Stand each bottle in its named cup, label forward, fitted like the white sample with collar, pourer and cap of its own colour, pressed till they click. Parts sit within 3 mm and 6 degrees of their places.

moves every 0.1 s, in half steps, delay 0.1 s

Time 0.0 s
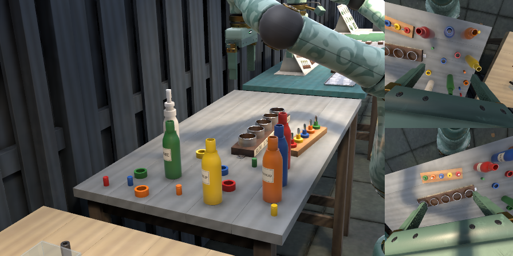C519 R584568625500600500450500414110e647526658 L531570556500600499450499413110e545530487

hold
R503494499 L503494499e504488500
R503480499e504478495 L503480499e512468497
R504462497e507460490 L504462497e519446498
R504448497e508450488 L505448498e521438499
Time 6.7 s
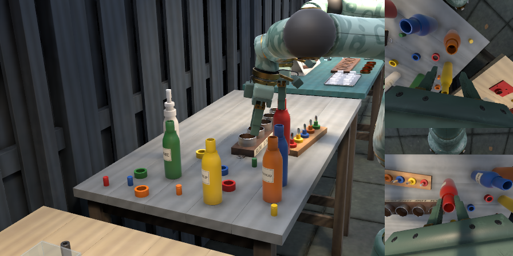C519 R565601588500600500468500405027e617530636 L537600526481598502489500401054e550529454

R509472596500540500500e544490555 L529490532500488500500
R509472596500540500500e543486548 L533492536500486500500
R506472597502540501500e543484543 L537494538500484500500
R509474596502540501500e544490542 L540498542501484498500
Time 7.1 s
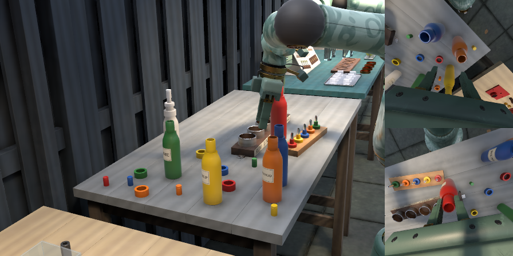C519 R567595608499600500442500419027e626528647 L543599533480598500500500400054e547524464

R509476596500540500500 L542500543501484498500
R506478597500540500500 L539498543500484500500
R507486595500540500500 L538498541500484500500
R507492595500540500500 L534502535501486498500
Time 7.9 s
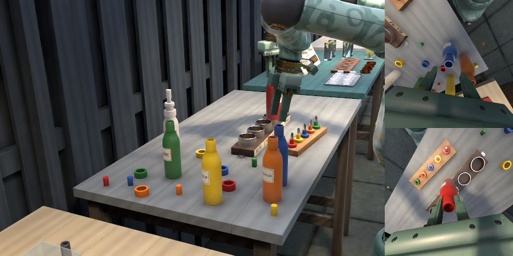C519 R570591647500600500407500462027e640528658 L555600547481598496518500402054e545519484

R508498593502538501500 L505508504502498501500
R508498588502538501500 L502504501
R507502581500534500500 L501502498500500500500
R504506560500524500500 L501500498
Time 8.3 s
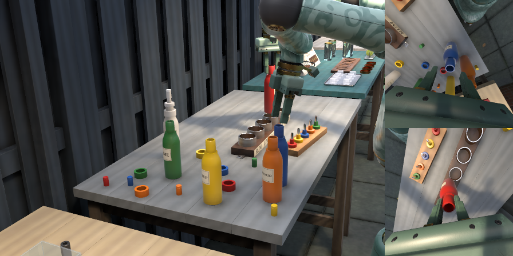C519 R571592666500600500401500490027e643529660 L556602548481598496519500402054e545520487

R503510535502516501500
R502506514
hold
hold
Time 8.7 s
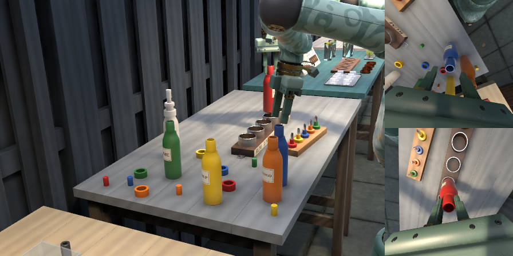C519 R572594673500600501400500500027e643531661 L556602548481598496519500402054e545520487

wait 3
R502496496 L501498498
R500496496 L502498496
hold
hold
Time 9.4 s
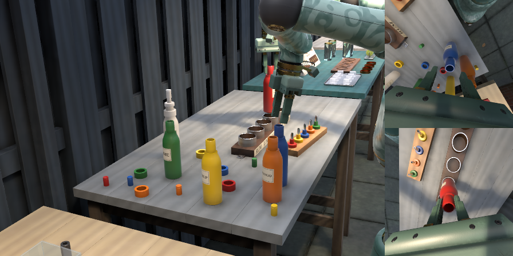C519 R572593673500600501400500499027e643531661 L556602548481598496519500402054e545520487

hold
R504506500 L501512498
R508514502 L499528497
R506520501 L499540497
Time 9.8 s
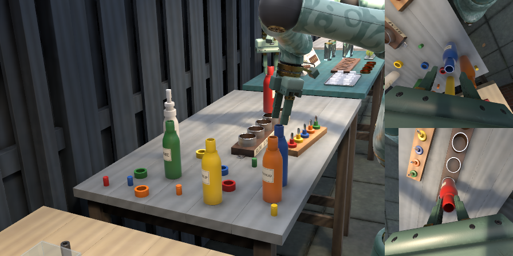C519 R572595673500600501400500499027e643531661 L556604548481598496519500402054e545520487

R503522499 L498542499
R501526498 L500534500
R501528498 L501524498
R501524498
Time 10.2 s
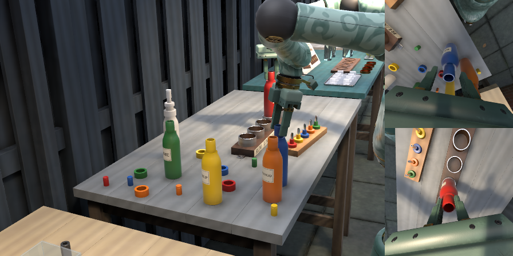C519 R573600673500600501400500499027e643534661 L555612548481598496519500402054e543526489

R501518498 L503504499
R501514498
R502512501
L501498498
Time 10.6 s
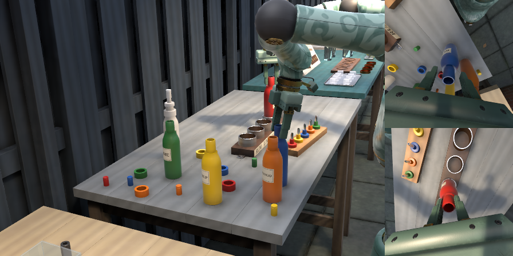C519 R573605673500600501400500499027e643537661 L556613548481598496519500402054e543527489

R501500498
R501500498
hold
R500498500
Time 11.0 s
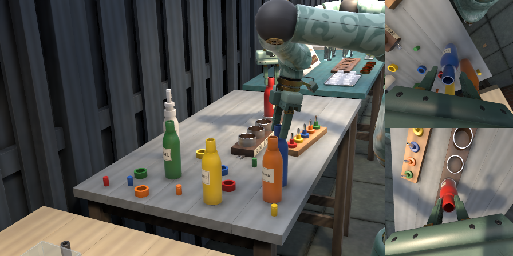C519 R573605673500600501400500499027e643537661 L556613547481598496519500402054e543527489

hold
hold
hold
R501498498500500500531 L500498500500500500460
L500498500500500500460
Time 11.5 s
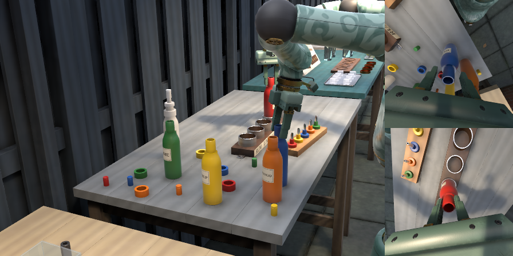C519 R573605673500600501400500499032e643537661 L556613547481598496519500402048e543527489

L500500500500500500467
hold
L501498498
L501490498
R503498499 L500480500
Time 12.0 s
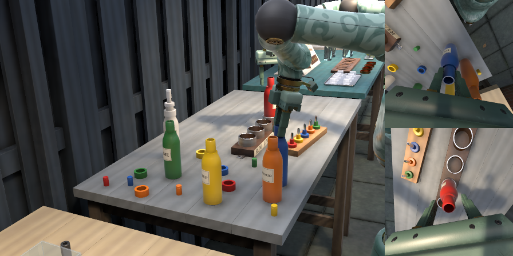C519 R572605673500600501400500499058e643537661 L556613547481598496519500402027e543527489

R503490499 L501462507500504500500
R502484501 L500446513500510500500
R502478501 L495448533502524501500
R500472500 L489462555502540501500
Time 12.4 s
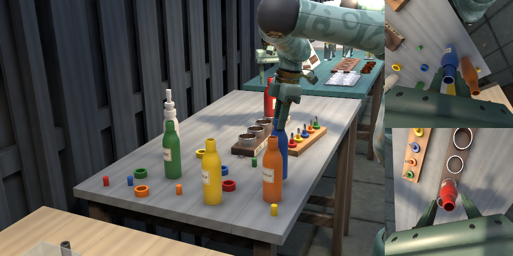C519 R573604673500600501400500499058e643536661 L555606549481598497516500401027e544523488

R500466500 L486472575500554500500
R500464500502498501500 L481474589500564500500
R502466501504498500500 L480474595501570503500
R504470502509500500500 L482474596503572504500
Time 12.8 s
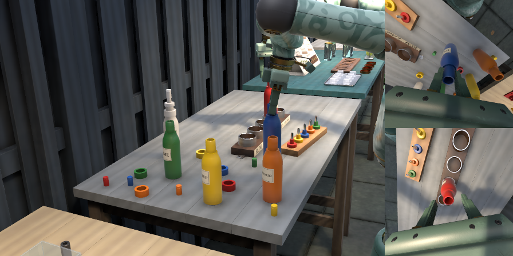C519 R573596673500600502400500499058e644532661 L551599566482598504473500404027e544524498

R502480501512500499500 L482472596502572501500
R501488503513500500500 L482472596502572501500
R499494502511500501500 L482474596502570501500
R501496503508500502500 L482478596502570501500
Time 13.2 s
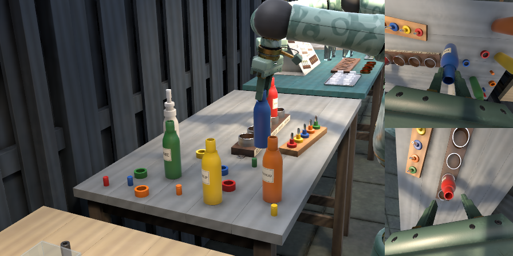C519 R573593673500600509400500499058e644529661 L548594584486598512433500425027e545528506

R502498501504500500500 L485484595502572501500
L484492592503570504500
L486498584504562502500
L487502572502554501500
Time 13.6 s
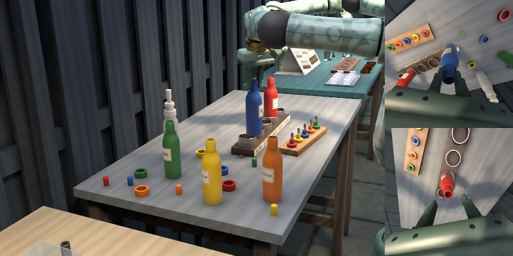C519 R573592674500599513400500499058e644529661 L544591604494598518405500468027e549536521

L492510549501538503500
L496516527501522503500
L497512510502510501500
hold
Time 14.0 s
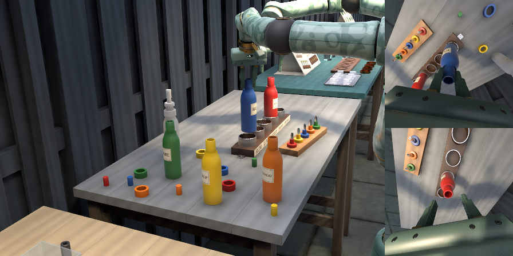C519 R573592674500599512400500499058e644529661 L542593615500598519400500497027e556541533

hold
hold
hold
hold
L498504499
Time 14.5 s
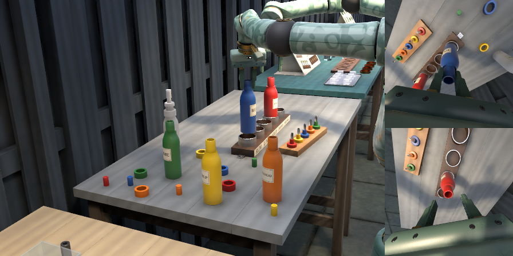C519 R573592674500599512400500499058e644529661 L542594615500598520400500498027e556542533

L495510497
L496518498
L499522497
L501526498
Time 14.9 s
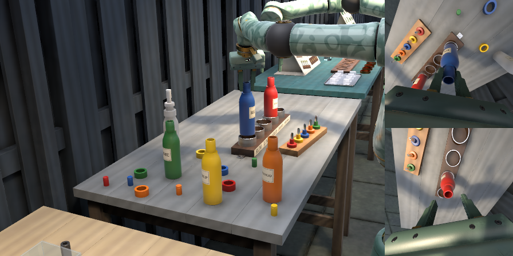C519 R573592674500599512400500499058e644529661 L541597615500598520400500498027e556543533

L501528498
L503524499500498500500
L503520499
L503516499
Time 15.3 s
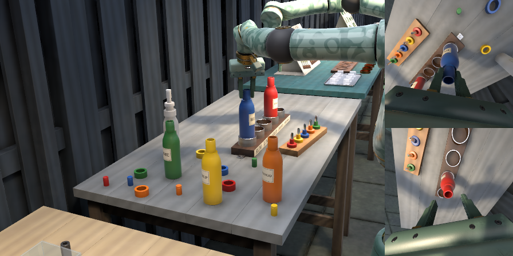C519 R573592674500599512400500499058e644529661 L541603615500598520400500498027e556547533

L501510498
L501504498
hold
hold
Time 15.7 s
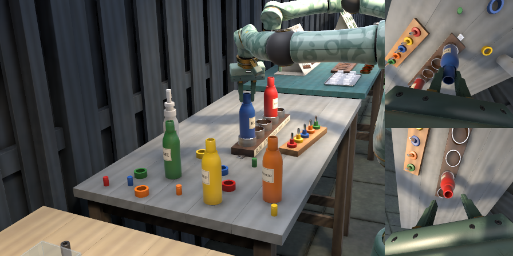C519 R573592674500599512400500499058e644529661 L541606615500598520400500498027e556548534

L500500500500500500527
hold
hold
L501500498
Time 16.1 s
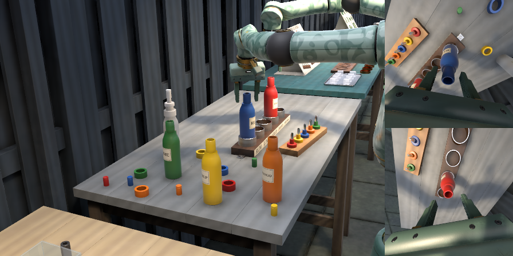C519 R573592674500599512400500499058e644529661 L541606615500598520400500498054e556548534

L501494498
L501482498
L501462498
L502442496500502500500
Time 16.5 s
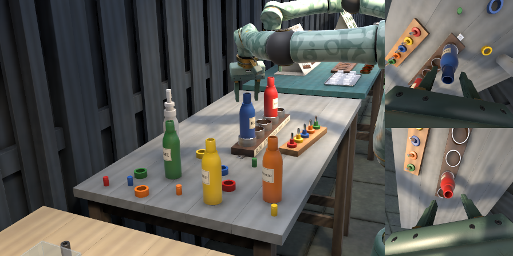C519 R573592674500599512400500499058e644529661 L541604615500598520400500498054e556547533

L503438484500506500500
L502452463500510500500
L503474435500516500500
L504492409500524500500
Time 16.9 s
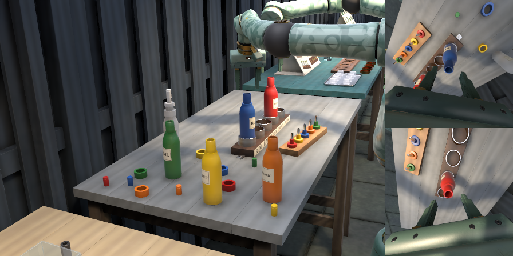C519 R573592674500599512400500499058e644529661 L542593612500598520400500501054e553542529

L508504393498530499500
L508510384498532499500e463506389
L509510382498534499500
L510510380498534499500
